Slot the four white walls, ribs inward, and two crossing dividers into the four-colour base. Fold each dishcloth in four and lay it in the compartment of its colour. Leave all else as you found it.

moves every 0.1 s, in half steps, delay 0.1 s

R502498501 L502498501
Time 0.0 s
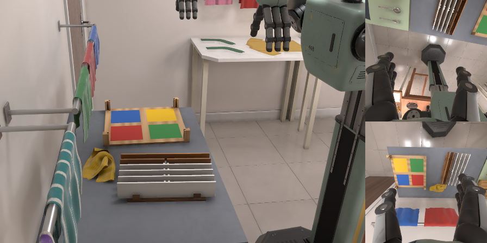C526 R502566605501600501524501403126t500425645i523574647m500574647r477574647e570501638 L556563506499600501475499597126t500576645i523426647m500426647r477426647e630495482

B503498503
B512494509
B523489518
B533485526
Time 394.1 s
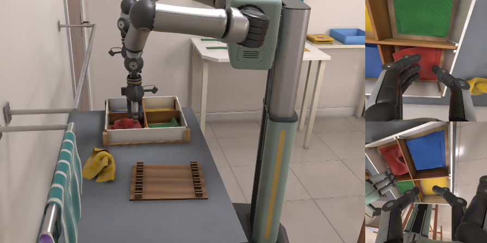C526 R449652667514597480499521598026t500478645i523603629m500521647r477603629e490558731 L454677617500600500516500401024t500522645i523480647m500480647r477480647e473562559

hold
hold
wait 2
R501498498 L503500497
hold
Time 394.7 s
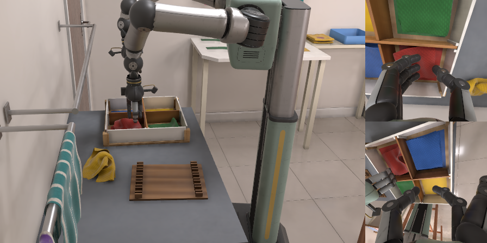C526 R449652667514597480499521598026t500478645i523603629m500521647r477603629e490558731 L454677617500600500516500401024t500522645i523480647m500480647r477480647e473562559

L501498498
hold
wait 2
L502502500
L502504500
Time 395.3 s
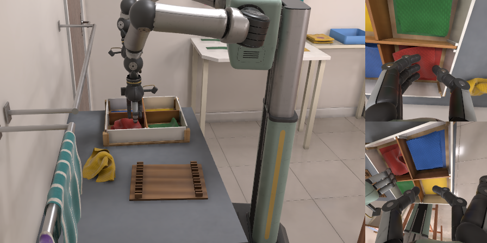C526 R448652667514597480499521598026t500478645i523603629m500521647r477603629e490558731 L454677617500600500516500401024t500522645i523480647m500480647r477480647e473562559

L503506497
L503508497
L504510499
L502510501
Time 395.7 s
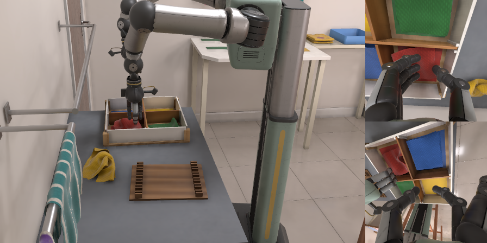C526 R448652667514597480499521598026t500478645i523603629m500521647r477603629e490558731 L454678616500600500516500401024t500522645i523480647m500480647r477480647e473563559

L502510500
L504510499
L504510499
L502510500
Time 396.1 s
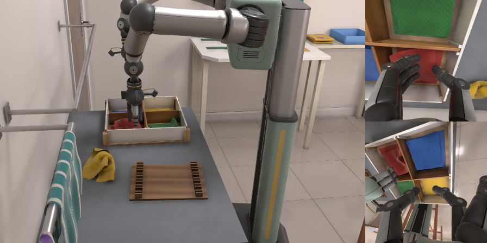C526 R448652667514597480499521598026t500478645i523603629m500521647r477603629e490558731 L454680617500600500516500401024t500522645i523480647m500480647r477480647e473565560

L502510500
L504510499
L504510499
L504510499
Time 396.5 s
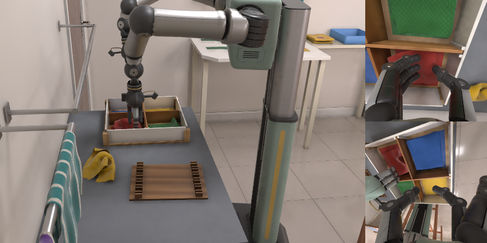C526 R448652667514597480499521598026t500478645i523603629m500521647r477603629e490558731 L454683617500600500516500401024t500522645i523480647m500480647r477480647e473566560

L502510500
L502510500
L502510500
L504510499
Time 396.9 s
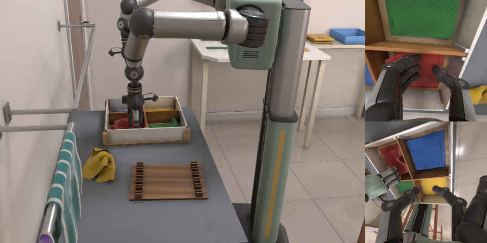C526 R448652667514597480499521598026t500478645i523603629m500521647r477603629e490558731 L454686617500600500516500401024t500522645i523480647m500480647r477480647e472568561

L504510499
L504508499
L502508500
L502510500
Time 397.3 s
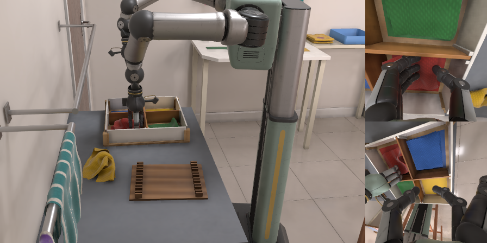C526 R448652667514597480499521598026t500478645i523603629m500521647r477603629e490558731 L455688617500600500516500401024t500522645i523480647m500480647r477480647e472570561

L502510500
L502506500
L502504500
hold
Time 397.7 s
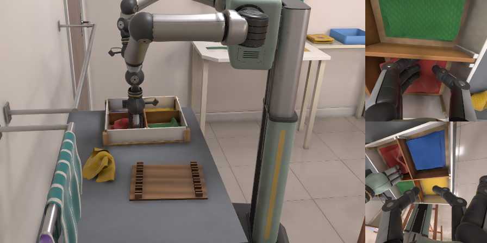C526 R448652667514597480499521598026t500478645i523603629m500521647r477603629e490558731 L455691617500600500516500401024t500522645i523480647m500480646r477480647e472572562

hold
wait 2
L502500500
L502502500
L504504499
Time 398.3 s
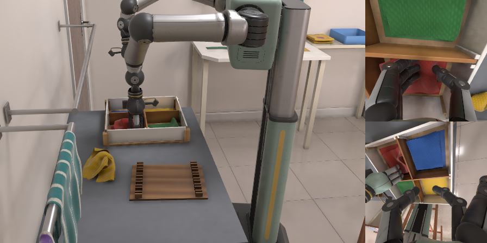C526 R448652667514597480499521598026t500478645i523603629m500521647r477603629e490558731 L455691617500600500516500401024t500522645i523480647m500480646r477480647e472572562

hold
L502502500
L502502500
L501502498
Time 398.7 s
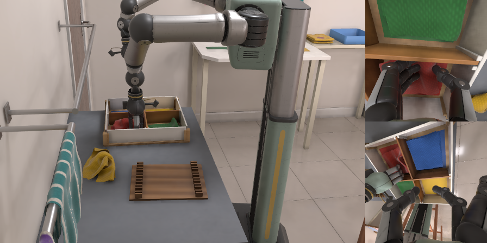C526 R449652667514597480499521598026t500478645i523603629m500521647r477603629e490558731 L455692617500600500516500401024t500522645i523480647m500480646r477480647e472573562

hold
L501502498
L502502500
hold
Lm500499501
L501502498
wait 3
L502504500502500500500
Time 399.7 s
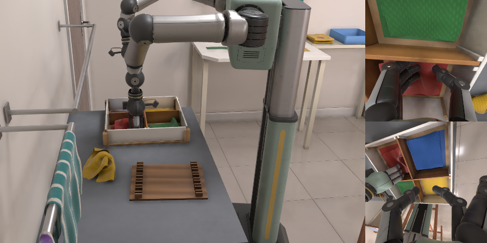C526 R449652667514597480499521598026t500478645i523603629m500521647r477603629e490558731 L455692617500600501516501401024t500522645i523480647m500481646r477480646e472573562

L502504500504500501500m500498501
L504504499506500501500r500500501
L504502499506500501500t500499501
L502502500
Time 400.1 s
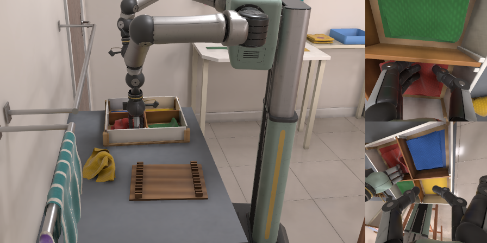C526 R449652667514597480498521598026t500478645i523603629m500521647r477603629e490558731 L455692617499600504516504401023t500522645i523480646m500481646r477480646e472573559

Lm500497501
Lr500499500
L502504500m500497501
hold
hold
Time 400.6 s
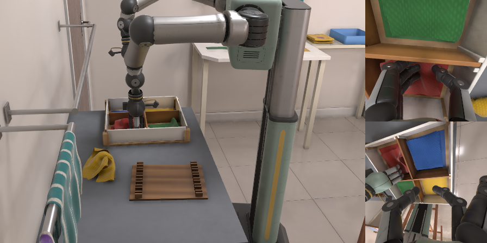C526 R449652667514597480498521598026t500478645i523603629m500521647r477603629e490558731 L455692617499600505516505401023t500521645i523480647m500480647r477481647e473573558

Lt500496499i500502500m500502500r500503500
Lt500494500i500505500m500505500r500505500
Lr500505500
L502502500t500495500i500505500m500505500r500506500
Lt500494500i500505500m500506500r500506500
Lt500494500i500505500r500506500
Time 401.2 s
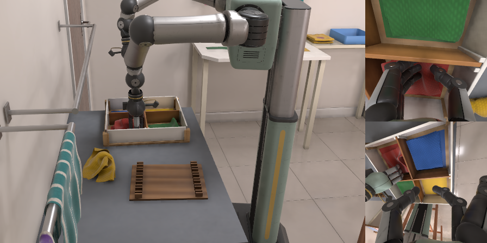C526 R449652667514597480499521598026t500478645i523603629m500521647r477603629e490558731 L455692617499600505516505401016t500517646i523485647m500483647r477485647e473573558

Lt500498499i500505500m500506499r500506499
Li500505500m500507499r500506499
Li500505500m500507499r500506499
Li500505500r500506500
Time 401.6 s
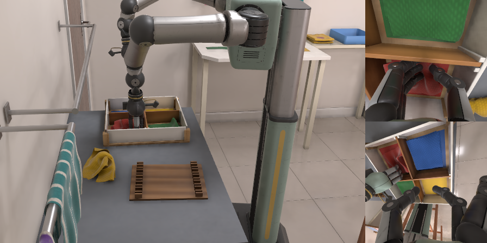C526 R449652667514597480498521598026t500478645i523603629m500521647r477603629e490558731 L455692617499600505516505401012t500515646i523489647m500486647r477489647e473573558

L503504497500500500500i500506500m500501500r500506500
L503504495i500506499m500501499r500506499
Lt500498499i500506499r500503499
Lt500495498i500502499m500504499r500504498
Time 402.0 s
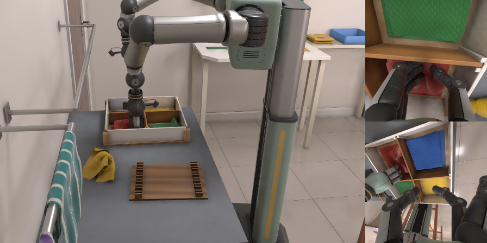C526 R449652667514597480499521598026t500478645i523603629m500521647r477603629e490558731 L455692618499600506516506401011t500517645i523494647m500488647r477493648e473573558

Lt500492497i500502498m500505498r500505497
Lt500489496i500503498m500507498r500507497
hold
Lt500492497
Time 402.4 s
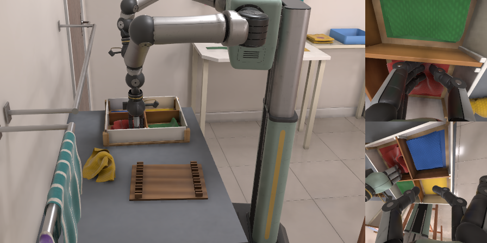C526 R449652667514597480499521598026t500478645i523603629m500521647r477603629e490558731 L455692618499600506516506401007t500514644i523497646m500490646r477495646e473573558

hold
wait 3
L502496500
L502494500e501510496
L501490498e502512489
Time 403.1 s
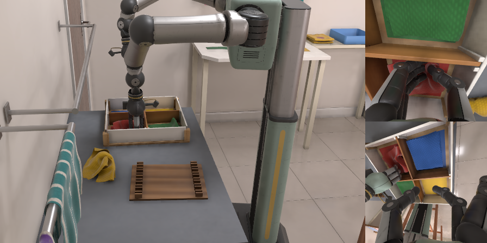C526 R448652667514597480499521598026t500478645i523603629m500521647r477603629e490558731 L455691618499600505516505401001t500511643i523499645m500492646r477497646e473573558

L501484498i500501500e502508489
L502474500
L502470500
L500470500
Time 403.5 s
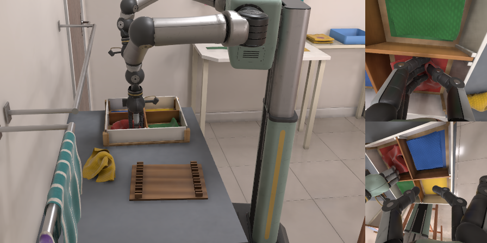C526 R448652667514597480499521598026t500478645i523603629m500521647r477603629e490558731 L455688617499600505516505401001t500510643i523500645m500492646r477500645e473574555

L500470500
L500468500t500495499
L498468500
L499470502i500501500m500504499r500501500
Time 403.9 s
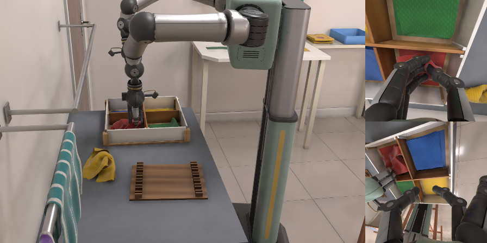C526 R448652667514597480499521598026t500478645i523603629m500521647r477603629e490558731 L454681617499600505516506401001t500510643i523500645m500492646r477500645e473570554

L500470502
L500470500t500495498i500502499m500506498r500502500
L500470500
L499470502e501476506
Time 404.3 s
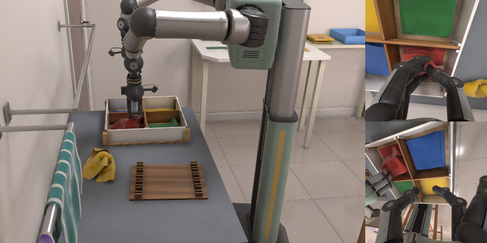C526 R448652667514597480499521598026t500478645i523603629m500521647r477603629e490558731 L454675618499600505516506401000t500509644i523500645m500491647r477501645e474566553

L499470502e501478506
L499470502
L499470502
L499474502
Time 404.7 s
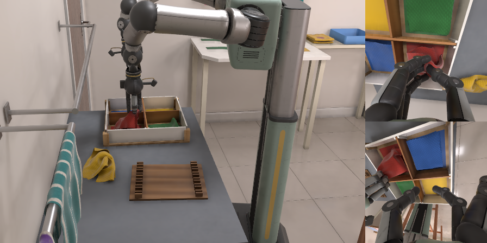C526 R448652667514597480499521598026t500478645i523603629m500521647r477603629e490558731 L453669618499600505516505401000t500509644i523501645m500491647r477501645e474562553

L500478500
L502484500
L500488500
hold
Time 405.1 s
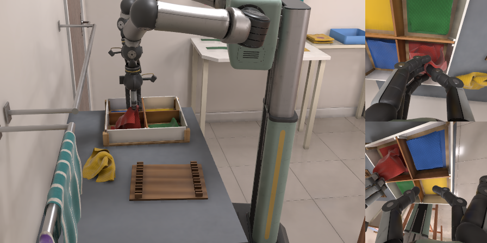C526 R448652667514597480499521598026t500478645i523603629m500521647r477603629e490558731 L453664619499600505516505401000t500509644i523501645m500491647r477501645e475559553

hold
hold
hold
hold
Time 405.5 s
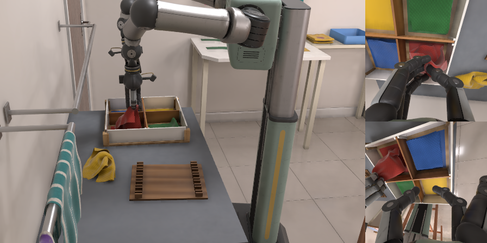C526 R448652667514597480499521598026t500478645i523603629m500521647r477603629e490558731 L452664619499600505516505401000t500509644i523501645m500491647r477501645e475559553

hold
hold
hold
L502492500
L502486500
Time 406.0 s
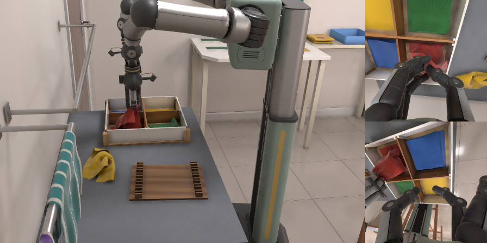C526 R448652667514597480499521598026t500478645i523603629m500521647r477603629e490558731 L452664619499600505516505401000t500509644i523501645m500491647r477501645e475559553

L500478502
L500472502500502500500
L500466502
L500460502
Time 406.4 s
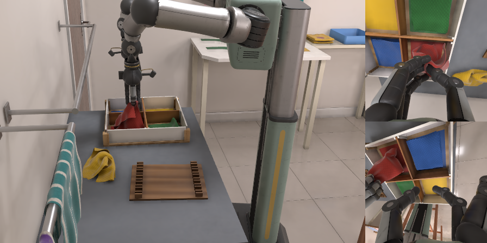C526 R448652667514597480499521598026t500478645i523603629m500521647r477603629e490558731 L452659619499600505515505401000t500509644i523501645m500491647r477501645e475556552

L500452502500504500500
L500446502498506499500e508464506
L504446501498508499500e508462508
L509446502500510500500
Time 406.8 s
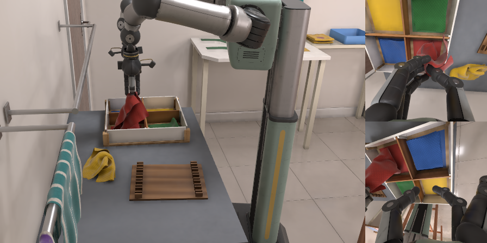C526 R448652667514597480499521598026t500478645i523603629m500521647r477603629e490558731 L452650620500600505512505401000t500509644i523501645m500491647r477501645e477550552

L515446501500512500500
L518446498498516500500
L520448499498518500500
L524450498498520500500
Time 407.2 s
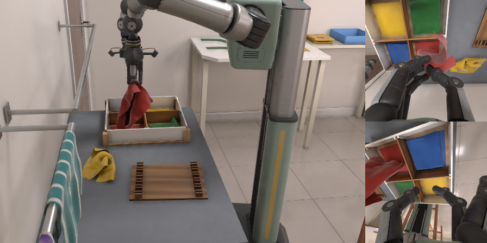C526 R448652667514597480499521598026t500478645i523603629m500521647r477603629e490558731 L454638620500600504503504400000t500509644i523501645m500491647r477501645e479543551

L526450498498522499500e515464503
L528450495496522499500e521452509
L530452497496522501500e527446508
L528452497498522500500e524454505
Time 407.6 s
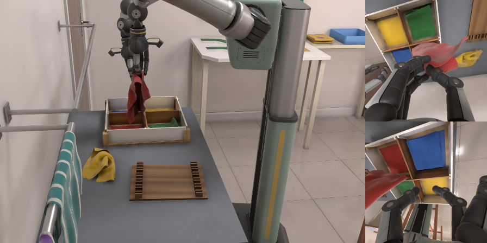C526 R448652667514597480499521598026t500478645i523603629m500521647r477603629e490558731 L460626620500600502484502401000t500509644i523501645m500491647r477501645e483534551

L526458498498520499500e517468502
L522464497498518499500
L518470498498514500500
L516472498500512500500
